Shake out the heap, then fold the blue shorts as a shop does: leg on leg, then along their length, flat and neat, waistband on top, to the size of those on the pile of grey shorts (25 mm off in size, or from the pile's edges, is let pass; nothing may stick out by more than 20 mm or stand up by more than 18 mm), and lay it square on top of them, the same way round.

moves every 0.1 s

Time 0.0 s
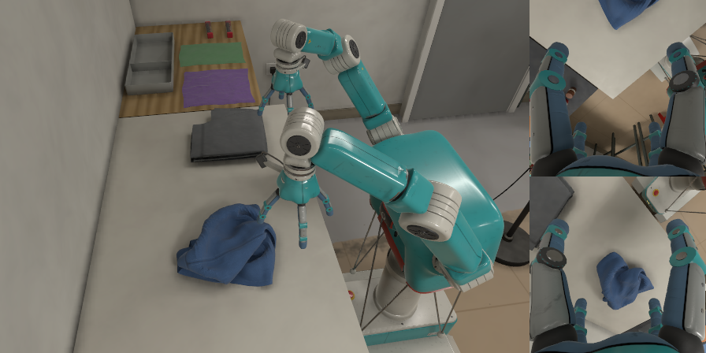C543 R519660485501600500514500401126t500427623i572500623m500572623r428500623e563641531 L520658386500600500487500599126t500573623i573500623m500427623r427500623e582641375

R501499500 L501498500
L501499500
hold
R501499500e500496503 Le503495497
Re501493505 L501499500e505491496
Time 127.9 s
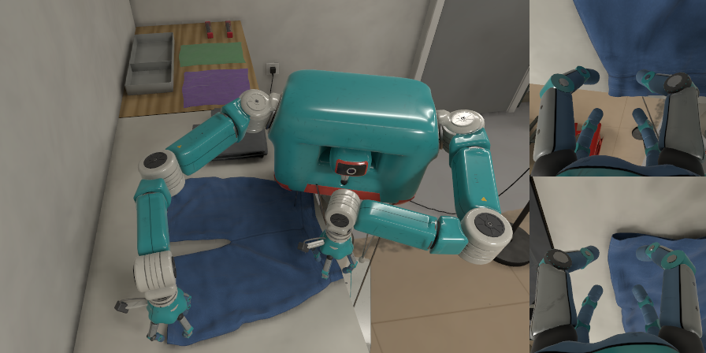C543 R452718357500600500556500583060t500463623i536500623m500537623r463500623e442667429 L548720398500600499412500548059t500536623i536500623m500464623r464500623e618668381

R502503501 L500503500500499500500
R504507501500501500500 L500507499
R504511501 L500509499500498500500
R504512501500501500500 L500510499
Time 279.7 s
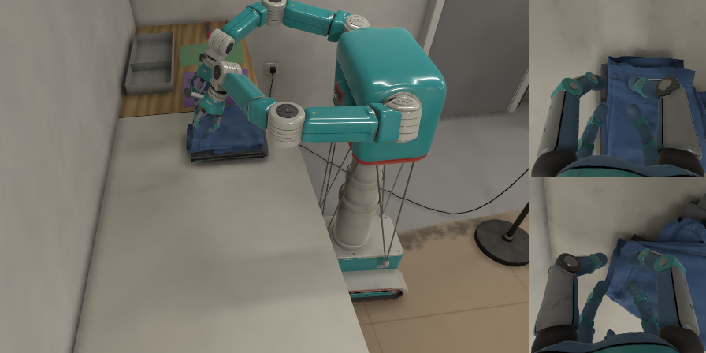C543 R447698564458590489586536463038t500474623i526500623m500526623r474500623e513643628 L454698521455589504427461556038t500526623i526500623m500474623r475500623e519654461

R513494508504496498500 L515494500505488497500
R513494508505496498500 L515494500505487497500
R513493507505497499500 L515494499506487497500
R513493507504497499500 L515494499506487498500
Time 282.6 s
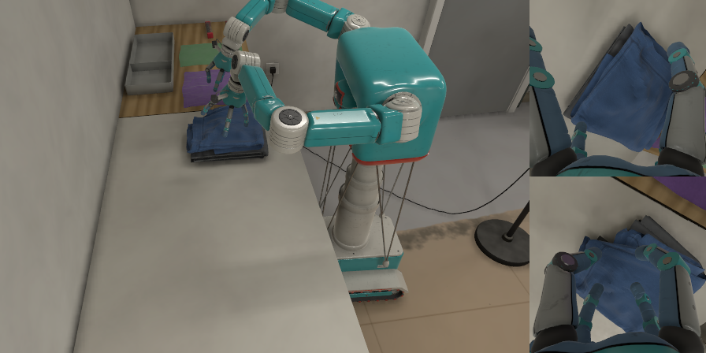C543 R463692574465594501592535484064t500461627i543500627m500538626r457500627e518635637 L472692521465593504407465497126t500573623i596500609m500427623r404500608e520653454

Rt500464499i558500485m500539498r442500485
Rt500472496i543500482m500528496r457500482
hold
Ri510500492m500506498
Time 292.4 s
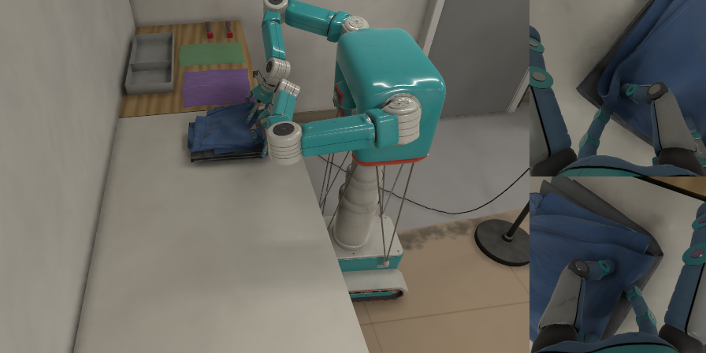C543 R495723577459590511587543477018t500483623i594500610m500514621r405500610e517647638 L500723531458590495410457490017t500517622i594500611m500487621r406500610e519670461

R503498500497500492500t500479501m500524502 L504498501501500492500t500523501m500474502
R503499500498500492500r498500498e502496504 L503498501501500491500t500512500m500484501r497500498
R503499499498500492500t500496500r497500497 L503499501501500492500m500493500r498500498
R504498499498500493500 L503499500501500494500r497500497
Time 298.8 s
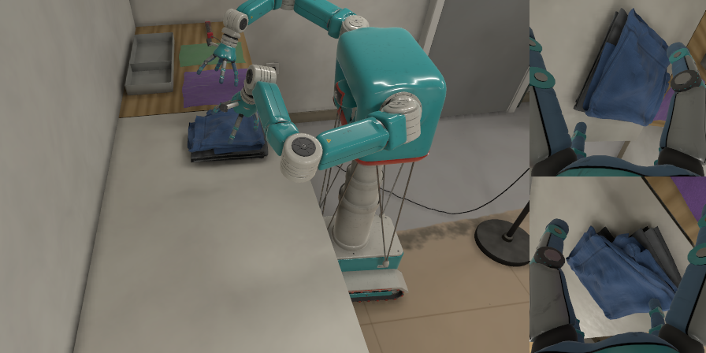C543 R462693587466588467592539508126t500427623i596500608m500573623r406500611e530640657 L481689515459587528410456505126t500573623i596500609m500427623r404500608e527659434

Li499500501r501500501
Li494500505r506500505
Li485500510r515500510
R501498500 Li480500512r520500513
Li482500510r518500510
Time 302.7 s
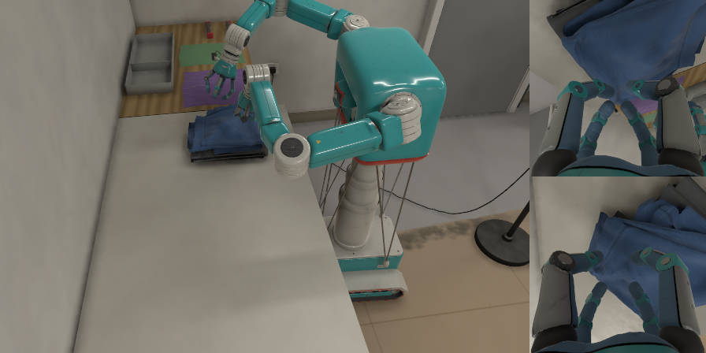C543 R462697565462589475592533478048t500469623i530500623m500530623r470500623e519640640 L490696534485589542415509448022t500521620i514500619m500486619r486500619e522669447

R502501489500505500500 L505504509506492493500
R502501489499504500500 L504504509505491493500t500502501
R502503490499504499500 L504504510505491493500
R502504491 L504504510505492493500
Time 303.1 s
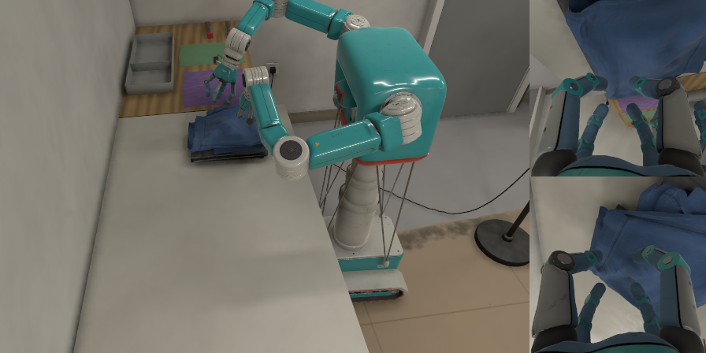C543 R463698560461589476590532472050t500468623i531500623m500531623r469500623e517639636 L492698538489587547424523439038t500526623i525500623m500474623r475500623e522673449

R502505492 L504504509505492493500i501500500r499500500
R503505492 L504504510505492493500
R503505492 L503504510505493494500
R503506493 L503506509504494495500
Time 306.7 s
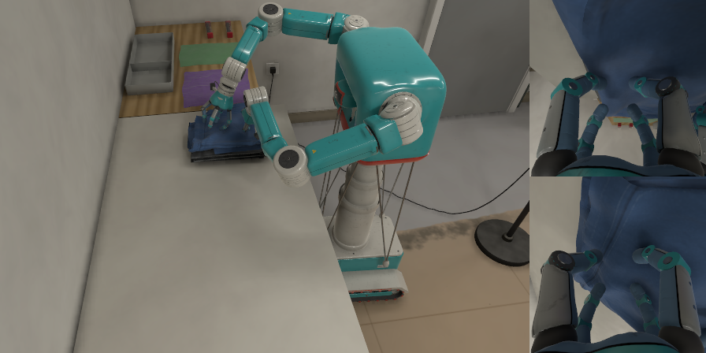C543 R458718548461589477590532471050t500468623i531500623m500531623r469500623e511651623 L494719551493584554438539432039t500526623i526500623m500474623r474500623e525687457

R487500497
R487500498
R487500498e498500489
R487500498e499501491
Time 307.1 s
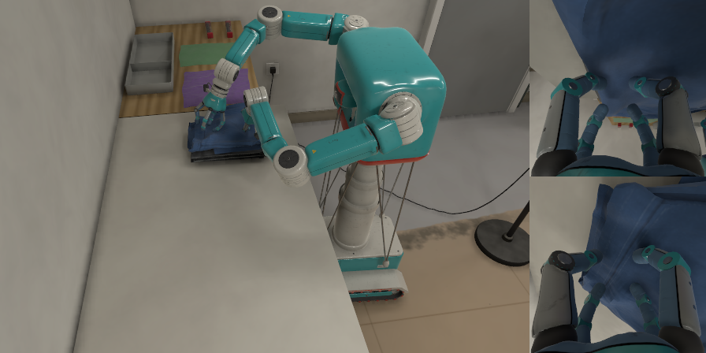C543 R452719547461589477590532471050t500468623i531500623m500531623r469500623e511653619 L494719551493584554438539432039t500526623i526500623m500474623r474500623e525687457

R487500497
R487502498
R486501498
R486500498
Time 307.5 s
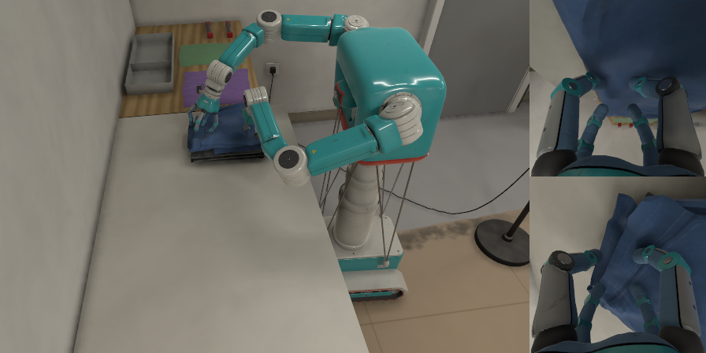C543 R446720546461589477590532471050t500468623i531500623m500531623r469500623e510655615 L494719551493584554438539432039t500526623i526500623m500474623r474500623e525687457

R486499498
R486499498
R488499498
R490497498
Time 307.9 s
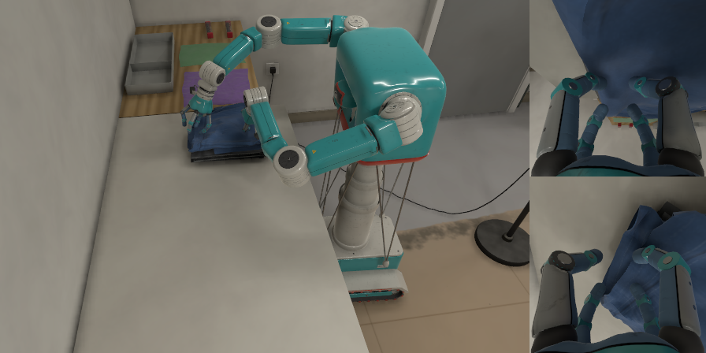C543 R440720545461589477590532471050t500468623i531500623m500532623r469500623e510657610 L494719551493584554438539432039t500526623i526500623m500474623r474500623e525687457

R494491499
R497485500
R500484501
R501485503
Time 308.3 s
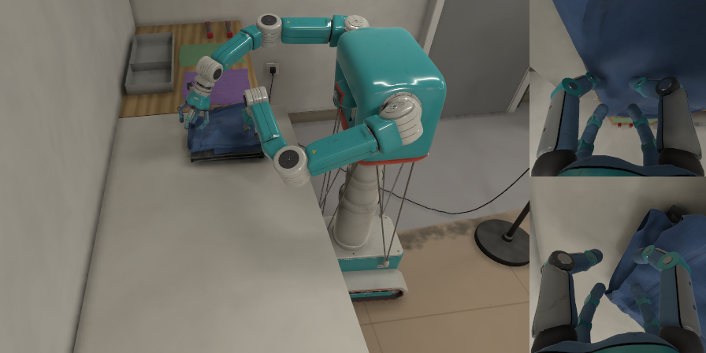C543 R439715545461589477590532471050t500468623i531500623m500532623r469500623e510656608 L494719551493584554438539432039t500526623i526500623m500474623r474500623e525687457

R502486505
R502486506
R502487506
R502487506
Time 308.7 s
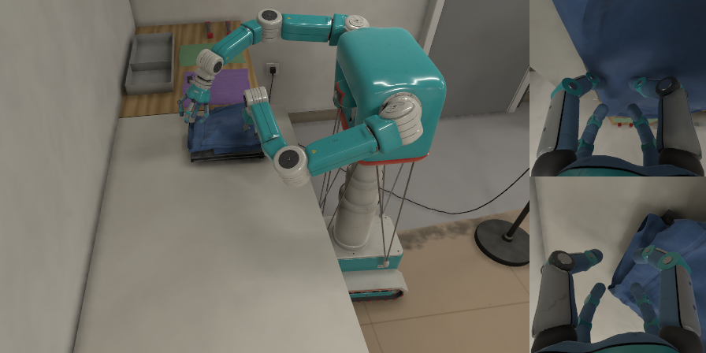C543 R439710548461589477590532471050t500468623i531500623m500532623r469500623e510653611 L494719551493584554438539432039t500526623i526500623m500474623r474500623e525687457

R502487507
R503487507
R503488507
R503489507
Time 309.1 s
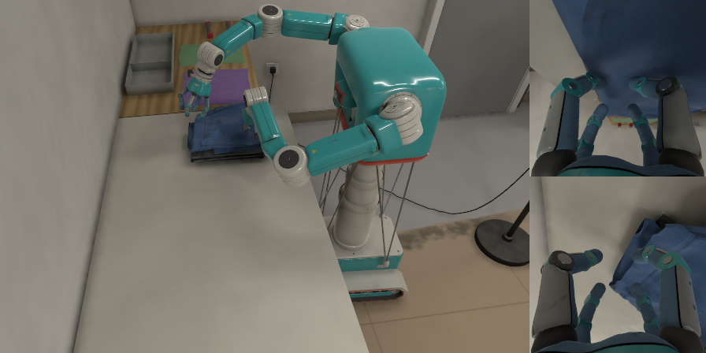C543 R440705550461589477590532471050t500468623i531500623m500532623r469500623e510650615 L494719551493584554438539432039t500526623i526500623m500474623r474500623e525687457

R502489508
R502489509
R503490508
R503490508
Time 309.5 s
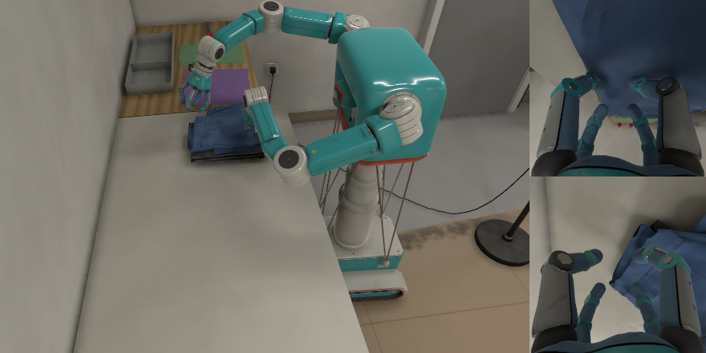C543 R440701554461589477590532471050t500468623i531500623m500532623r469500623e511647619 L494719551493584554438539432039t500526623i526500623m500474623r474500623e525687457

R503490507
R503491507
R502494504
hold
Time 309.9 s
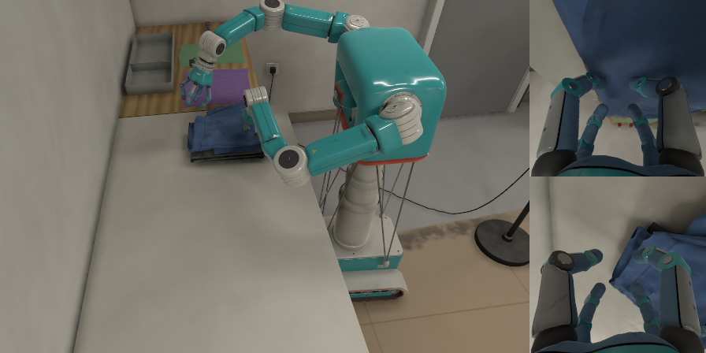C543 R441699556461589477590532471050t500468623i531500623m500532623r469500623e512646621 L494719551493584554438539432039t500526623i526500623m500474623r474500623e525687457

R501498500
hold
R502499501t500497500i503500500m500503500r497500500 L501497500
R502499502499501498500 L501491498
R503500504497502496500 L500483495
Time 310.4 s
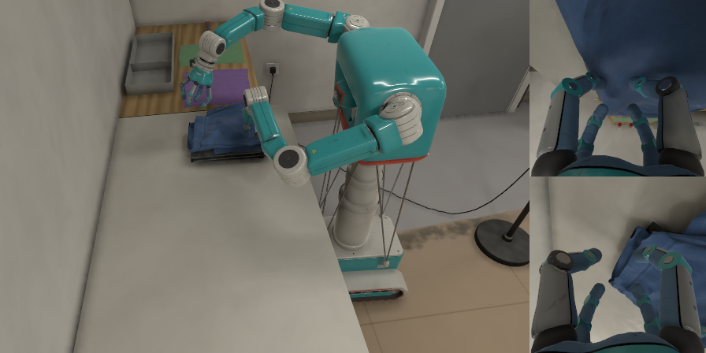C543 R441699557462589476591531471054t500466623i533500623m500533623r467500623e512646622 L494718551493584554438539432039t500526623i526500623m500474623r474500623e524686456

R503500504496503495500 L499479493
R504501504496503494500 L499480493
R504501503496503494500 L499483493
R504501503495503494500 L496487492500500501500
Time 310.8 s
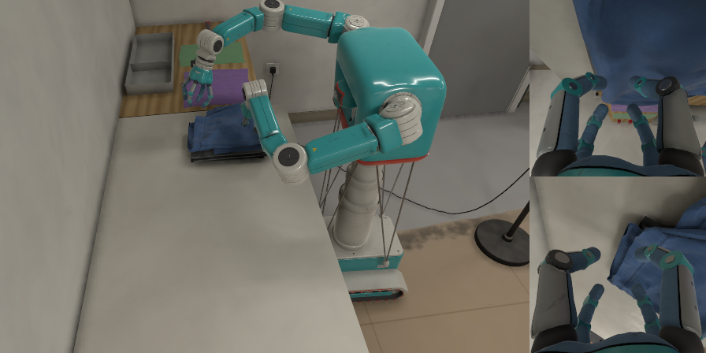C543 R443700558468591473591521465056t500465623i534500623m500534623r466500623e512647623 L493710548492584554438539432039t500526623i526500623m500474623r474500623e523682454

R504502503495503494500 L491493492
R504502503495503494500 L487498491499500502500
R504502502495503494500 L483499490499500502500
R505502500495503493500 L480499489499500502500
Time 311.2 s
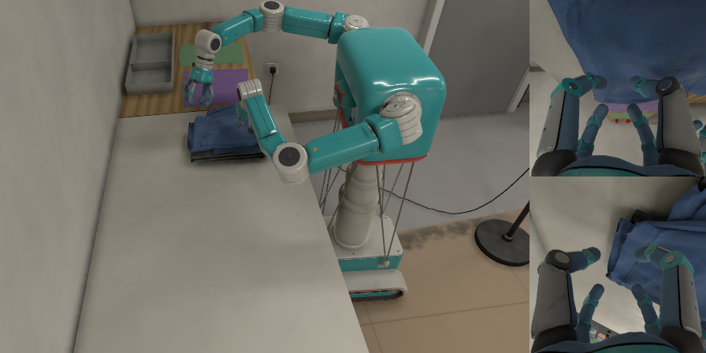C543 R444701559475591467591510460056t500465623i534500623m500534623r466500623e512650625 L488709544491584553437537431039t500526623i526500623m500474623r474500623e523681453

R505503498495503493500 L478499488499500502500
R505504496495503493500 L476500488500500502500
R505504495495503492500 L475500488500500503500
R506504494495502492500 L474500488499500503500
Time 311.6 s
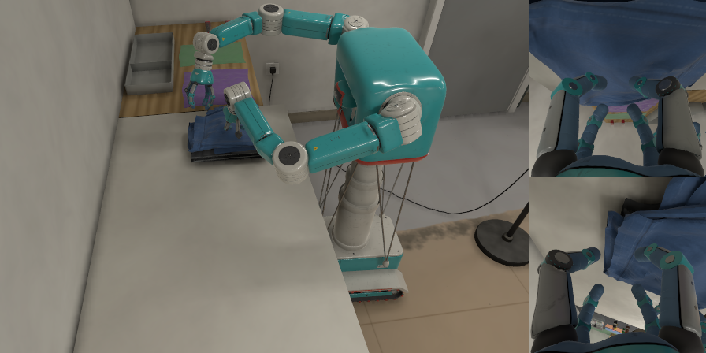C543 R446703558484591461589497455056t500465623i534500623m500534623r466500623e511653624 L477709539488584553436534431039t500526623i526500623m500474623r474500623e523679452

R506504493495502493500 L473500488
R506504493495503493500 L474500488499500502500
R505505493494503492500 L474500488499499503500
R505505493494502493500 L475500489499499503500
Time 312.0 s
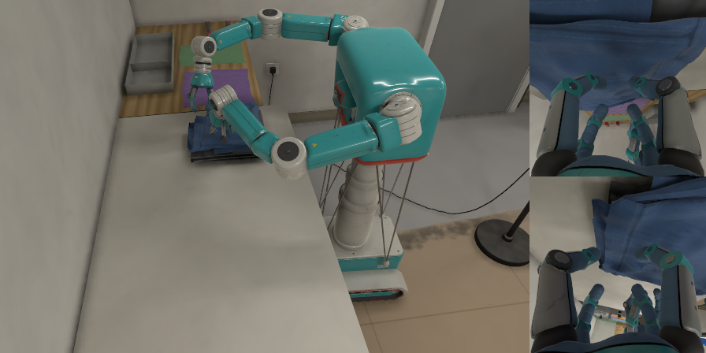C543 R448706554493589454587483453056t500465623i534500623m500534623r466500623e511656622 L465710533485584552435531431039t500526623i526500623m500474623r474500623e522677454

R505505493495502493500 L477500490499500502500
R505505494495503493500 L479499491499500502500
R504505494495503493500 L481500491500500503500
R503506496495502494500 L483501492
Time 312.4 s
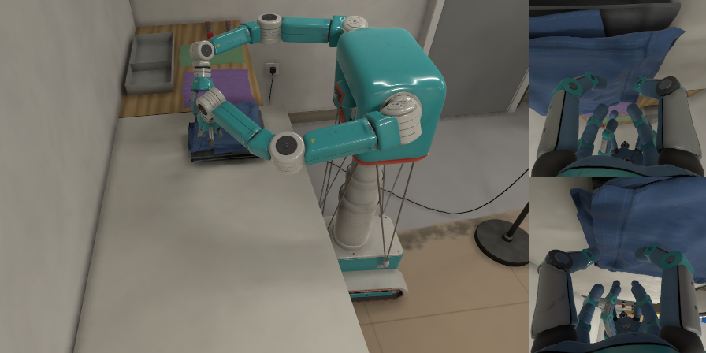C543 R450709552500585447582470451056t500465623i534500623m500534623r466500623e510660620 L456710529483584551434529430039t500526623i526500623m500474623r474500623e521675458

R503509497497501496500 L487501494499500502500
R502512497499501498500 L491503497
R501513498 L496509499
R501514499 L499515501
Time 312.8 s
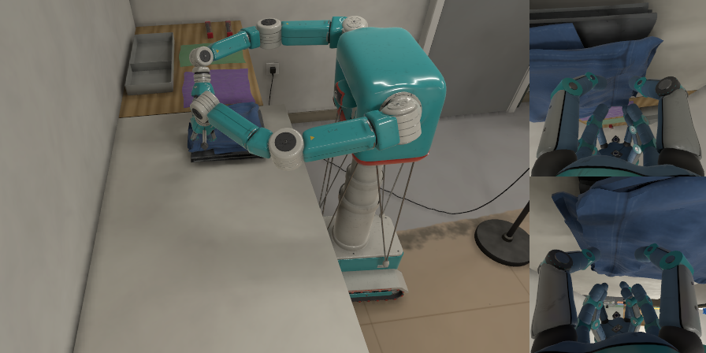C543 R451714550502584445580465451056t500465623i534500623m500534623r466500623e510663618 L451713528482585550434527430039t500526623i526500623m500474623r474500623e520675460

R501514499 L501518502
R501513499 L501516502
R500507503 L501510501
R500502507
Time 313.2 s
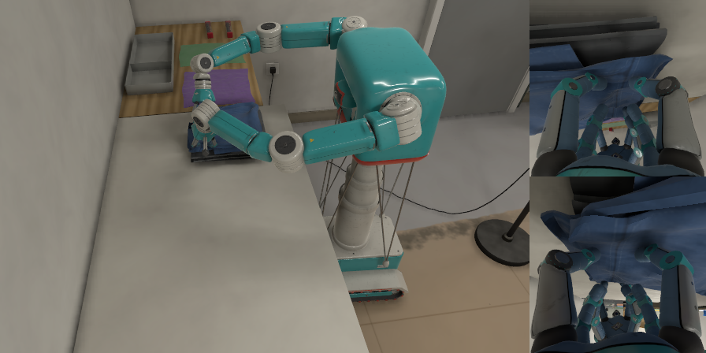C543 R451719550503584445580466451056t500465623i534500623m500534623r466500623e511666618 L451720528482585550434527430039t500526623i526500623m500474623r474500623e521678462

R499499510
R499499511
R499499511
R499499511i501500500
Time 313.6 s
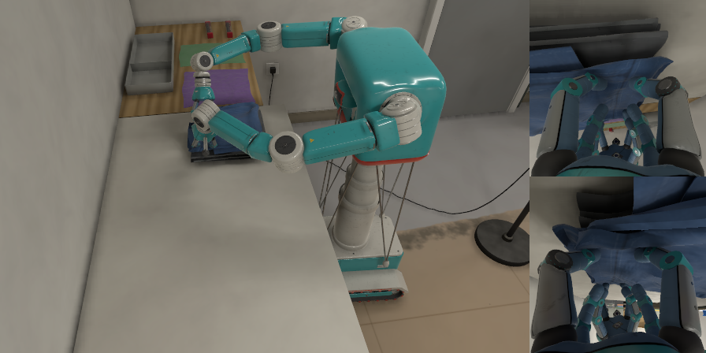C543 R450720555502584445580466451056t500465623i534500623m500534623r466500623e511667620 L451720528482585550434527430039t500526623i525500623m500474623r474500623e521678462

R499499512 Li501500500
R499499513i502500500
R500499513
R499499513
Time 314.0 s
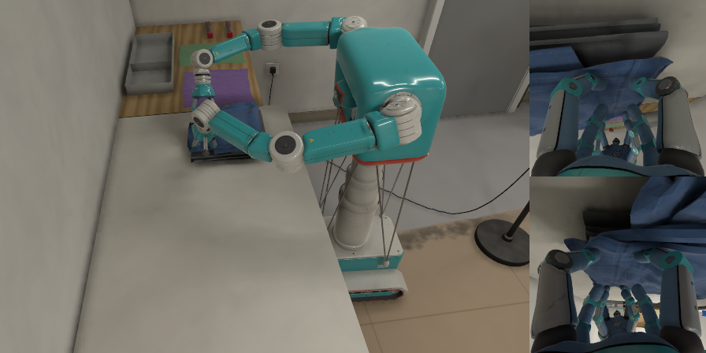C543 R449720560502584445580466451056t500466623i533500623m500534623r466500623e512667624 L451720528482585550434527430039t500526623i526500623m500474623r474500623e521678462

R499497511
R500494509i503500500
R500490506
R500486504
